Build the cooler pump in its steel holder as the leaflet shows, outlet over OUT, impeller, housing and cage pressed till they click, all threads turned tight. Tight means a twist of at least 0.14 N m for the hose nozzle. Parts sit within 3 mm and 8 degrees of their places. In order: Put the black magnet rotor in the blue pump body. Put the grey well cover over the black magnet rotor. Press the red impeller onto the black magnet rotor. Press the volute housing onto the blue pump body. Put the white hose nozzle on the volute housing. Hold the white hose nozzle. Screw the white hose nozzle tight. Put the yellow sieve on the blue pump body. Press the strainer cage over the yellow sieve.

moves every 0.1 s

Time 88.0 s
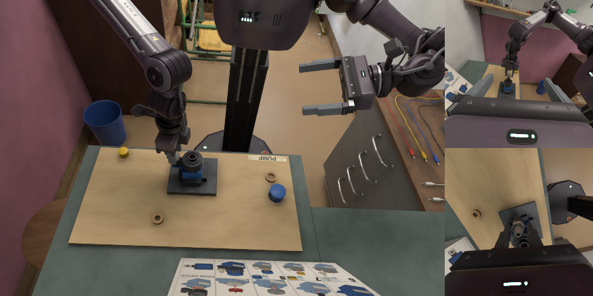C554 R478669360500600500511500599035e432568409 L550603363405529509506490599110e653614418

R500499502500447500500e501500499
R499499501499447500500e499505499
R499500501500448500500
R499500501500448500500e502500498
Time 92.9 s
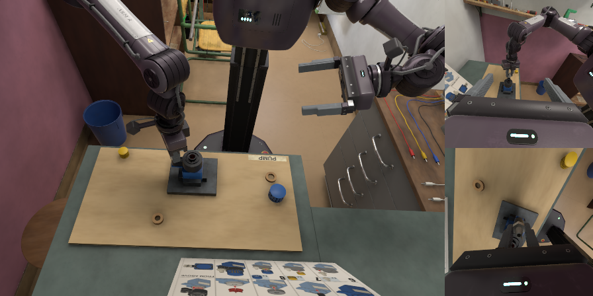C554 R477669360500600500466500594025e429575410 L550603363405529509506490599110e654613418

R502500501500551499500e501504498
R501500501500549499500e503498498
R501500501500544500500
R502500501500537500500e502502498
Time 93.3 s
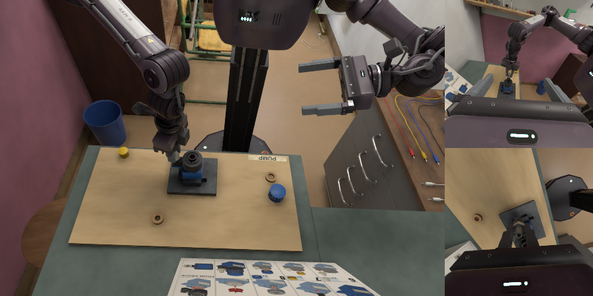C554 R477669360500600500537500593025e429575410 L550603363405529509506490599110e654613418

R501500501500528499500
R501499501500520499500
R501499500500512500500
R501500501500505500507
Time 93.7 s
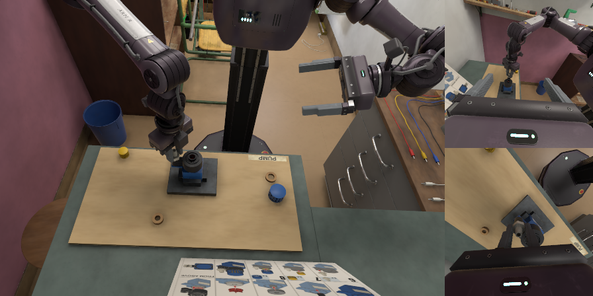C554 R478669360500600500563500577026e429576410 L550603363405529509506490599110e653614418

hold
hold
hold
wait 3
R500499501500501500510
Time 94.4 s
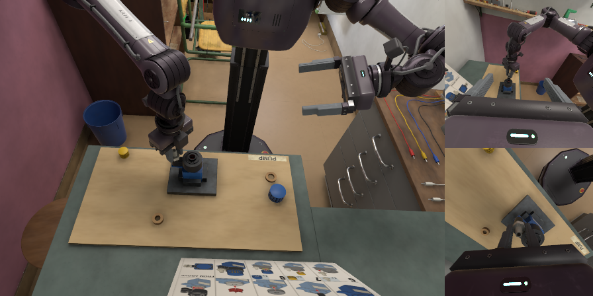C554 R478669360500600500564500577026e429576410 L550603363405529509506490599110e653614418

R500499501500501500508
hold
hold
hold
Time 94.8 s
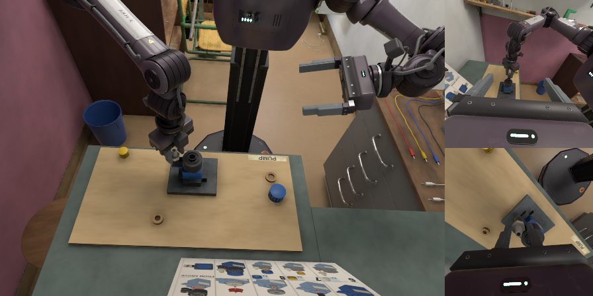C554 R478669360500600500565500576034e429576410 L550603363405529509506490599110e653614418

hold
hold
hold
R500500501500500500496
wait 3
R500499502499500500496
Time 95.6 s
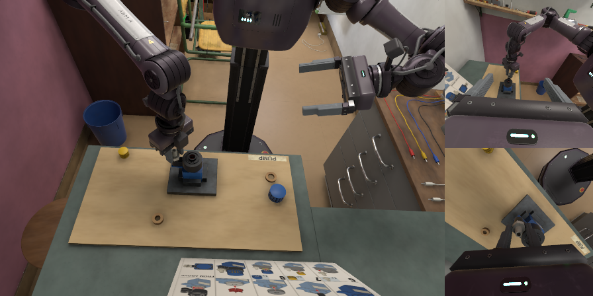C554 R478670360500600500565500576030e429576410 L550603363405529509506490599110e653614418

hold
R500499502500500499496
hold
R500499502500502500496
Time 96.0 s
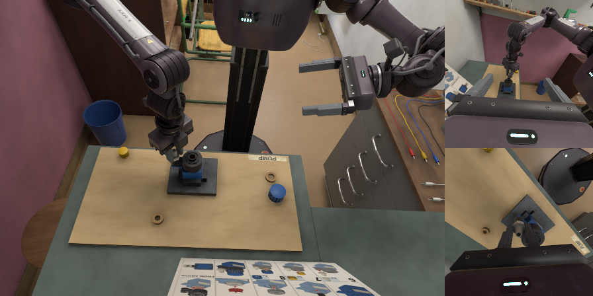C554 R478670360500600500565500576026e429576410 L550603363405529509506490599110e653614418

R500499502500506500500
R500499502500510500500e504498497
R500499502500512500500e505493497
R499499502500510500500
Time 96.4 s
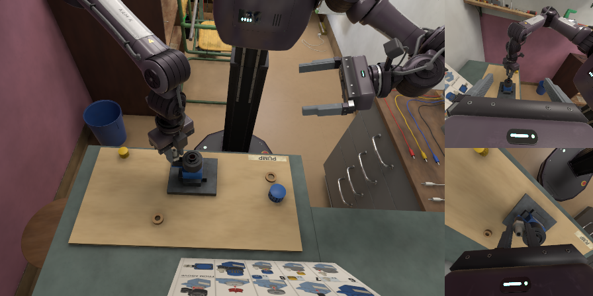C554 R478670360500600499572500569027e429575410 L550603363405529509506490599110e654613418

hold
R500499502501502500506
hold
hold
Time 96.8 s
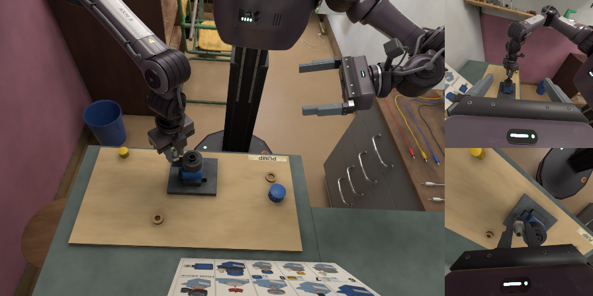C554 R478670360500600500575500566027e430575410 L550603363405529509506490599110e654613418

hold
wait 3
R500499502500501500510
R500499502500501499509
hold
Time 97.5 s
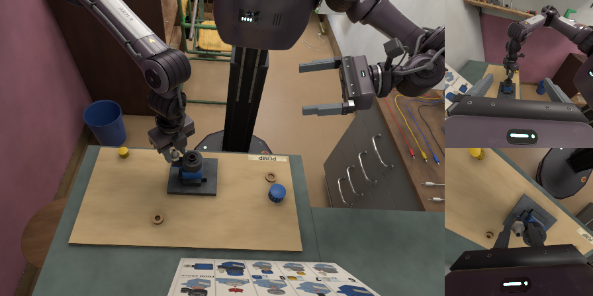C554 R478669360500600500575500566037e429575410 L550603363405529509506490599110e654613418

hold
hold
hold
hold
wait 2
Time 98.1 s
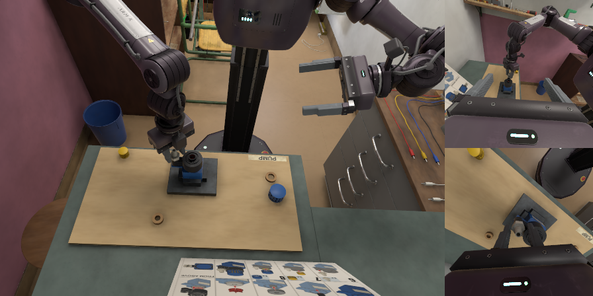C554 R478669360500600500575500566036e429575410 L550603363405529509506490599110e654613418

hold
hold
R500499500
hold
R500500501
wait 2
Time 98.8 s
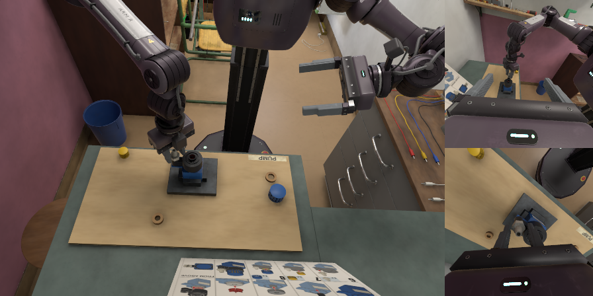C554 R478670360500600500576500566036e429575410 L550603363405529509506490599110e654613418

R499488501
R499478501500499501514e502487502
R498476503501494502500e508480500
R495481505503488503500e511478499
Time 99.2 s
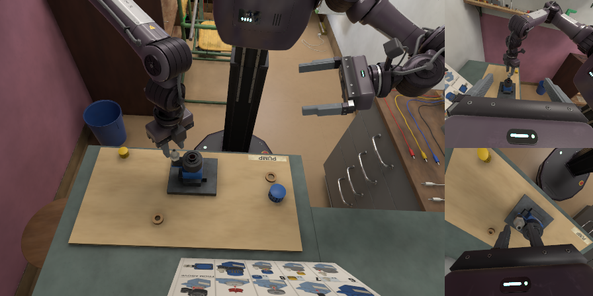C554 R477661360498600501571500570037e430570411 L550603363405529509506490599110e654613418

R488489507504482505500e510483498
R480496509505477507500
R475500511505474508500
R472502512504474509500
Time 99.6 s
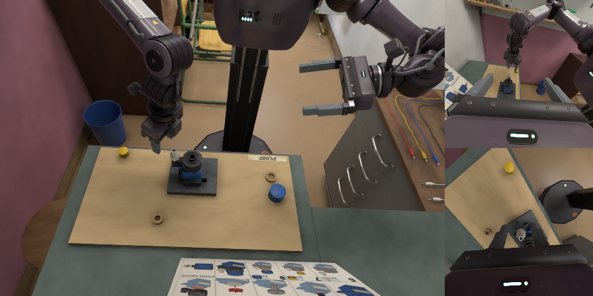C554 R468660364487599506542500591050e432564411 L550603363405529509506490599110e654613418

R470505513503474509500
R469506512502474509500
R469507512502475510500e497495506
R469507512501475510500e495495508
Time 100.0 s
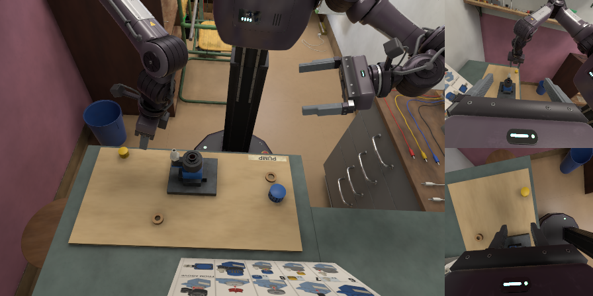C554 R455663369471596501504500600050e430562414 L550603363405529509506490599110e654613418

R469509511499474510500e488503511
R469511511498474509500
R470513511498474509500
R472513510497474509500e479513520
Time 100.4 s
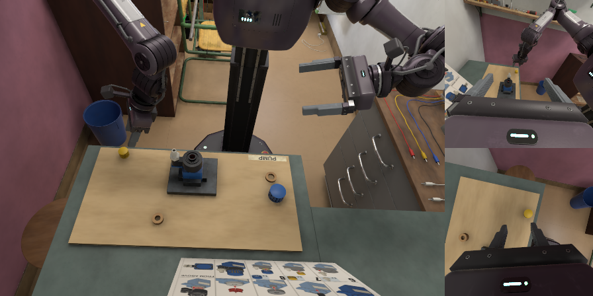C554 R442668373461591485464500593050e423564421 L550603363405529509506490599110e653613418

R474516509496475509500e470528528
R477519508495475508500e466540538
R480521506494476507500e468542549
R485521504494478506500e475539552
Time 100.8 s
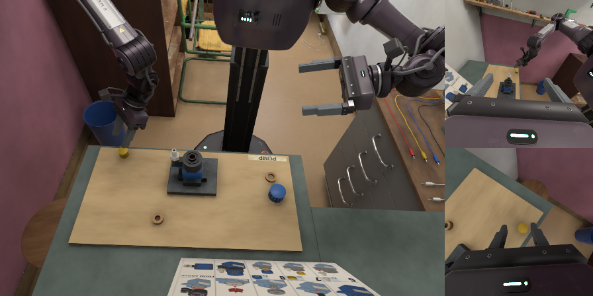C554 R433677376460584464433500574050e410579439 L550603363405529509506490599110e653613418

R491517502495483505500e484531544
R496513501496489503500e492520532
R500507500498494501500
hold
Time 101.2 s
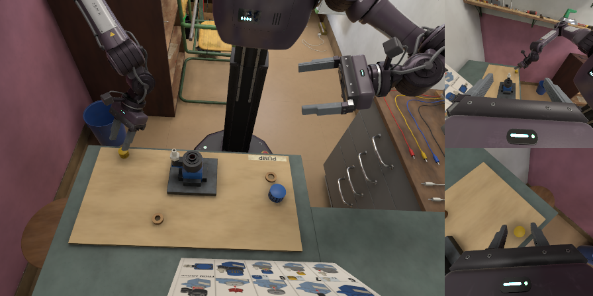C554 R431682377463581455423500563050e406588453 L550603363405529509506490599110e653613418

R501499500
hold
R500499501
hold
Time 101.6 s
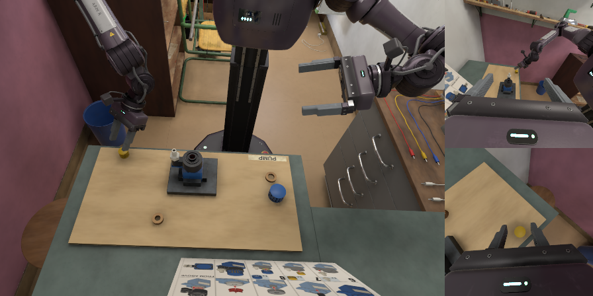C554 R431682376463581455423500563050e405589454 L550603363405529509506490599110e653613418

R500503501
R500511501
R500517501e501505493
R500518500e501508494
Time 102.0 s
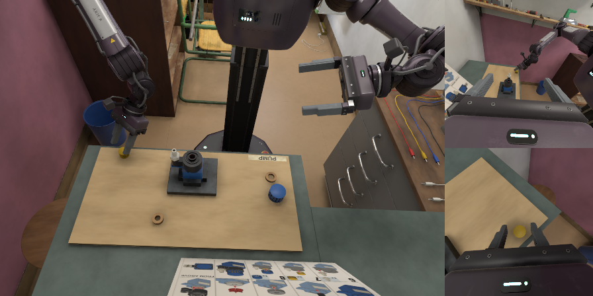C554 R431688376463581455423500563050e406590452 L550603363405529509506490599110e653613418

R500516501e501507494
R500513501e501505494
R500508501
hold
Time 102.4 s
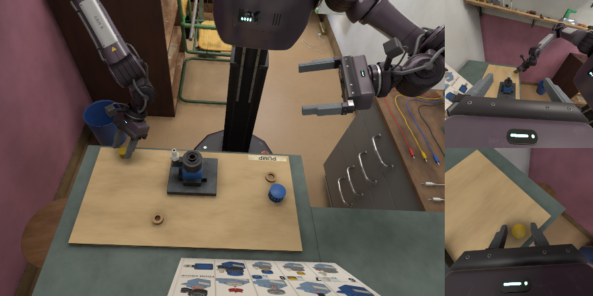C554 R430693376463581455423500563050e406592451 L550603363405529509506490599110e653613418

hold
hold
R501499502500500500475
hold
R500500501
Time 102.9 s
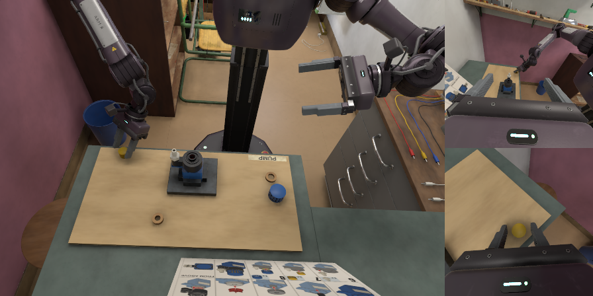C554 R430693376463581455423500563043e406592451 L550603363405529509506490599110e653613418

hold
hold
hold
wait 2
R501488501e499502506
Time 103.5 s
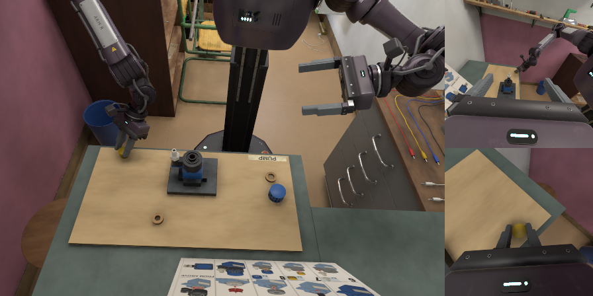C554 R430692376463581455423500563030e406592451 L550603363405529509506490599110e653613418

R503476500500499500500e498502511
R509466499500497500500e499497506
R517459496499496500500
R525458492500495501500
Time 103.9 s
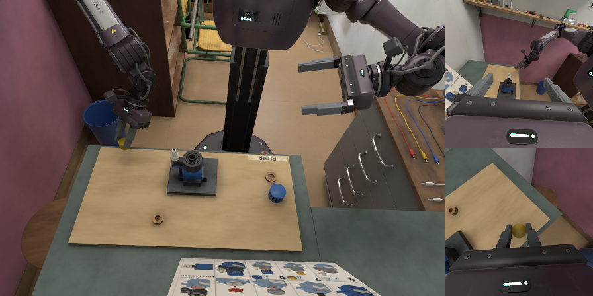C554 R436677375466581452420501559030e405591455 L549603363405529509506490599110e653613418

R532462491501495501500
R536466489500495500500e510484457
R540470489500495500500e516481452
R542473489500494500500e522473450
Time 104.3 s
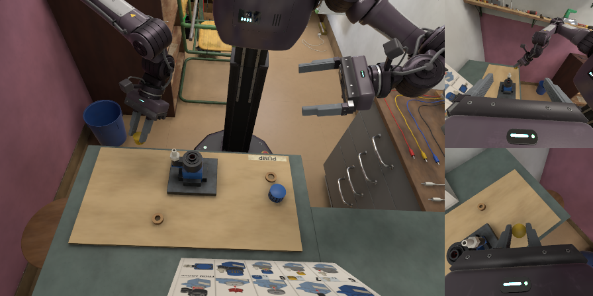C554 R452663370470581450415501552030e409585438 L550603363405529509506490599110e653614417

R544476489500494500500e529463451
R545479488500494500500e538457453
R547484488500494500500e543457458
R548489487500493500500e546464464
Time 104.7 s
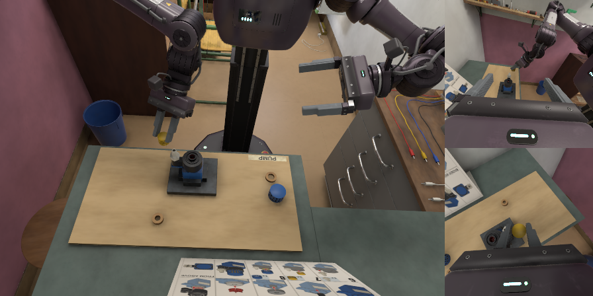C554 R472655363474581447410500544030e424567418 L550603363405529509506490599110e653613418

R547494487500492500500e547471470
R541503490500493500500e539485475
R533512492500493500500e529501478
R520517496500495499500
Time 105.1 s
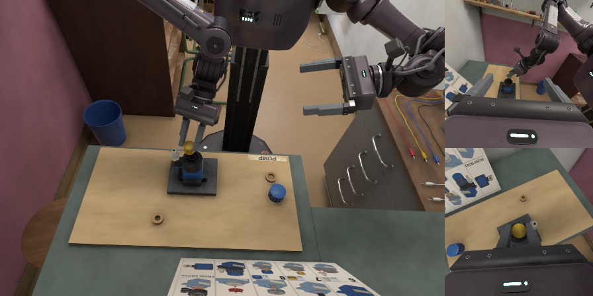C554 R489658358479581445406499535030e442560406 L550603363405529509506490599110e653613418

R507515499500497499500
R501509501
hold
hold
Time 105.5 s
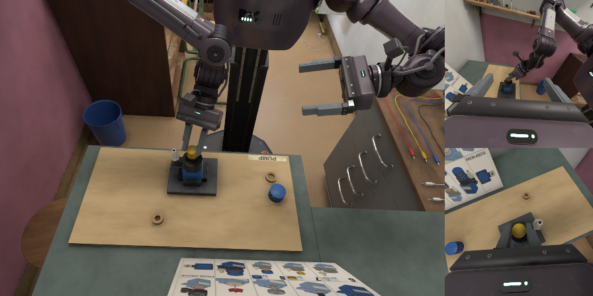C554 R490661358481581445406500533030e443563404 L550603363405529509506490599110e653613418

hold
R499502501
R498505500
R498507501
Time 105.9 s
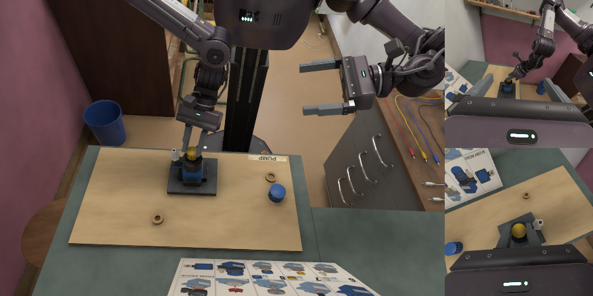C554 R490663358481581445406500533030e443563403 L550603363405529509506490599110e653613418

R499508502
R500508502
R500506501
R499503501
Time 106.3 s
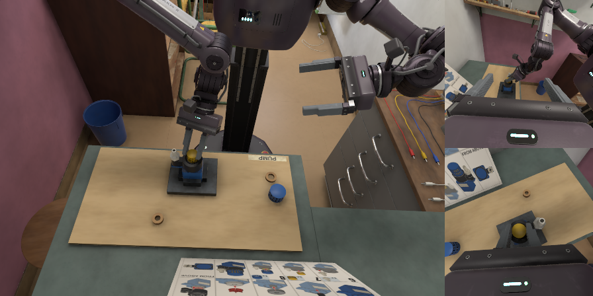C554 R490666358481581445406500533030e444566402 L550603363405529509506490599110e653613418

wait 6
R498500502500500500510
R498500502500500500509
hold
R499500501
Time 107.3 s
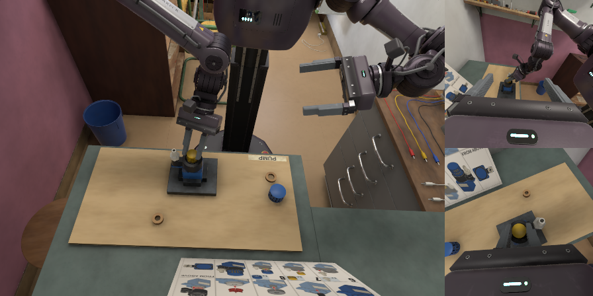C554 R489666358481581445406500533034e443566402 L550603363405529509506490599110e654613418

hold
hold
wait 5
R500499501
hold
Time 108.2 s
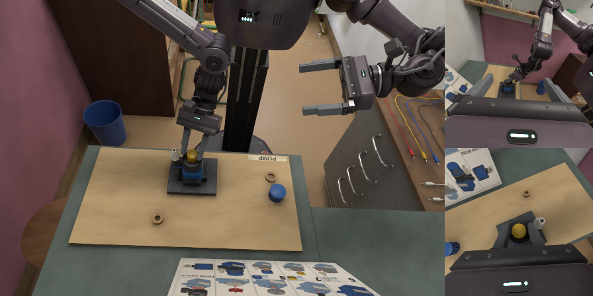C554 R490666358481581445406500533039e443566402 L550603363405529509506490599110e653613418

hold
hold
R500489501499498500529
R504479501499495500500
R518481498498488500500e500489505
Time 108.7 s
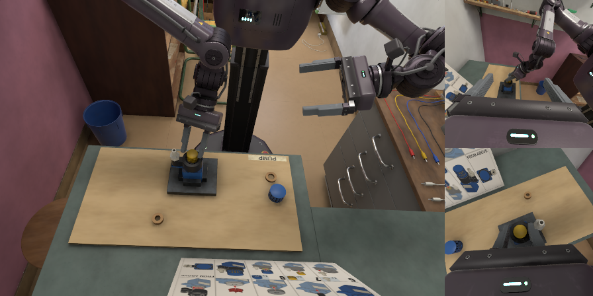C554 R490662358483581443405500530039e442563404 L550603363405529509506490599110e653613418

R534489494497481501500
R547497491497478501500
R553503490497478500500
R556507490496479499500e521508487
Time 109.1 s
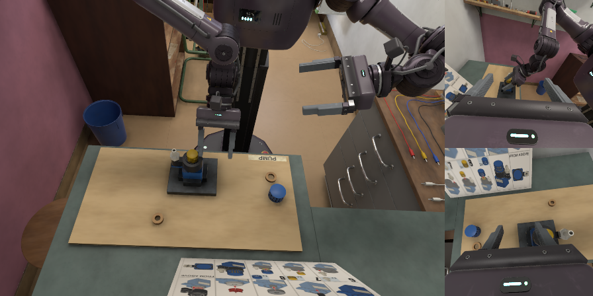C554 R509660353500578437400500499068e447563401 L550603363405529509506490599110e653613418

R555510491496479499500e523509487
R554512493497479499500e522512487
R553515493497480499500e521515487
R552519493497480498500e522517488
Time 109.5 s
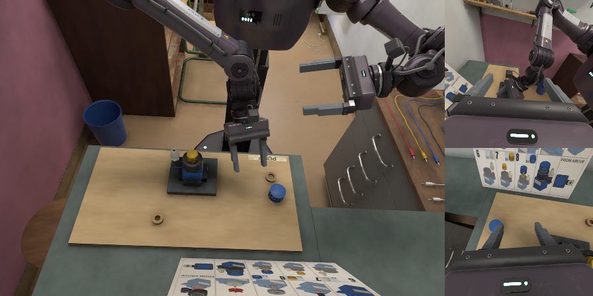C554 R534665349520575437405499469068e458568395 L550603363405529509506490599110e653613418

R550522493497480498500e522519489
R544525494497480498500
R537527496498481498500e509531492
R523524499498485498500e498534495
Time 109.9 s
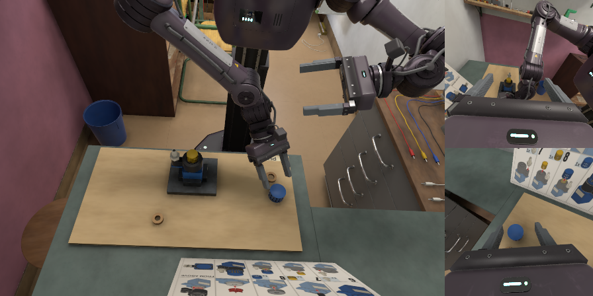C554 R554676345539572443418499442068e466578390 L550603363405529509506490599110e653613418

R510519500498490498500e493529498
R502510501499495498500e494516500
Re498506500
hold
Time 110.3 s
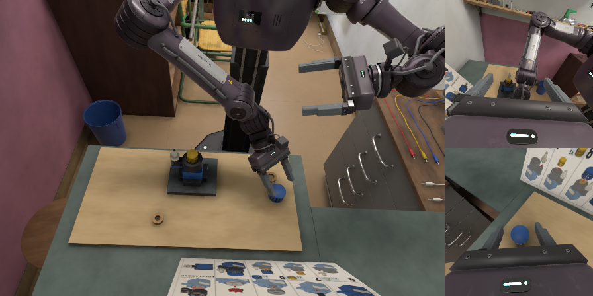C554 R556682345546570446424500435068e464585390 L550603363405529509506490599110e653614418

R500499501500500500500
R499501501
R499507501
R498514501
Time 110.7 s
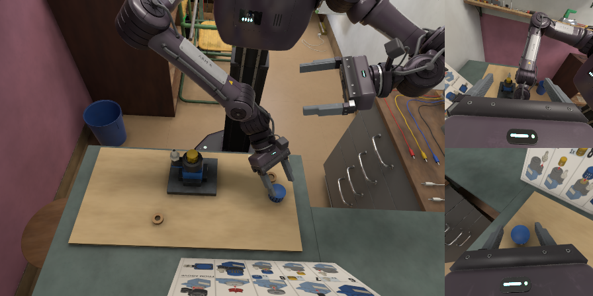C554 R557683345546571446424500435068e464586390 L550603363405529509506490599110e653614418

R499518501e499520499
R498518501e496524501
R498515502e499519501
R499510501
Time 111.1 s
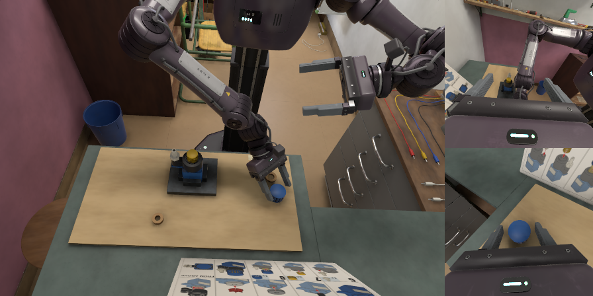C554 R556691345546571446424500435068e464594390 L550604363405529509506490599110e653614418

hold
R500500501
hold
R499500502500500500471
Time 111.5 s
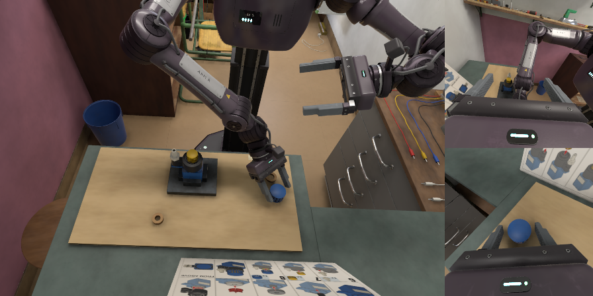C554 R557692345546571446424500435068e464595390 L550603363405529509506490599110e653614418

hold
hold
hold
hold
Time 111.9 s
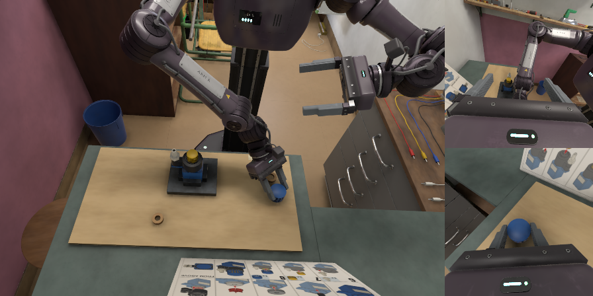C554 R557692345546571446424500435048e464595390 L550603363405529509506490599110e653614418

hold
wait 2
R498488501
R496475501
R489464502
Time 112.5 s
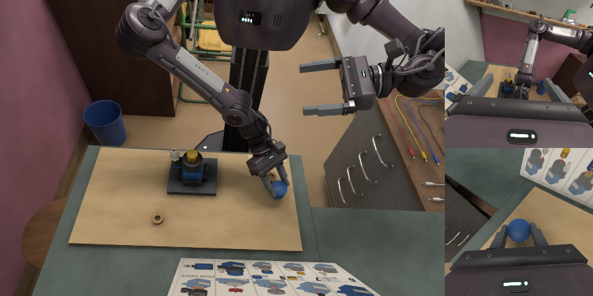C554 R555685345546571446424500435048e462592390 L550603363405529509506490599110e653614418

R481459505
R471459506
R464463507e466472516
R459468508e463473521
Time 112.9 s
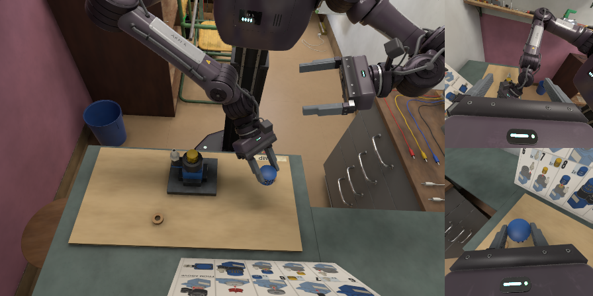C554 R542668348546570446424500435048e448580396 L550603363405529509506490599110e653614418

R457473509e459481526
R455478509
R453481509e453499537
R451483510e454506542
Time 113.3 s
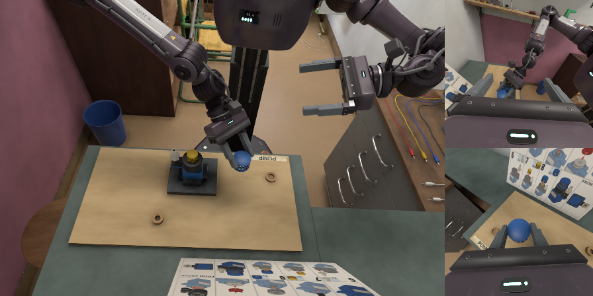C554 R523659352546570446424500435048e429574410 L550603363405529509506490599110e653613418

R450485510e456513547
R450488510e462514549
R450492510e469512550
R455496509e476516546
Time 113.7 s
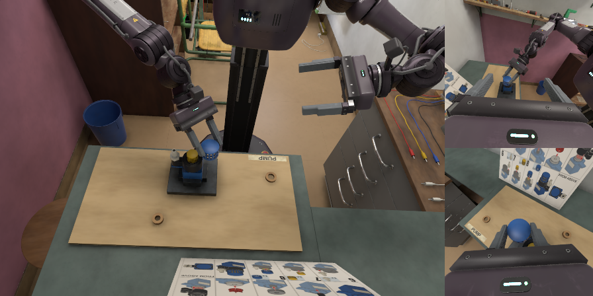C554 R501654356546570446424500435048e412579433 L550603363405529509506490599110e653614418

R462500508e483518539
R474505505
R486509503
R495507501
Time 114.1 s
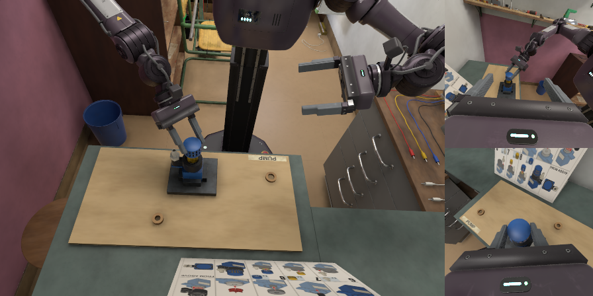C554 R491657358546571446424500435048e407585446 L550603363405529509506490599110e653614417

hold
hold
hold
hold
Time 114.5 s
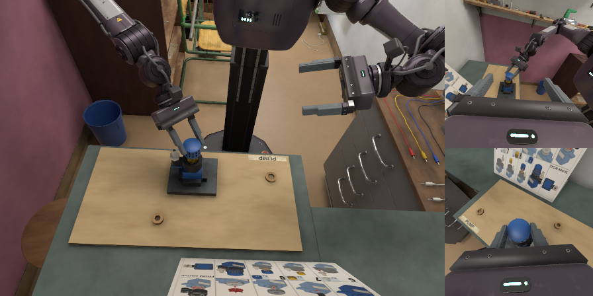C554 R491657358546571446424500435048e407585446 L550603363405529509506490599110e653614417

hold
R500501501
R500505501
R500511502
R500516502
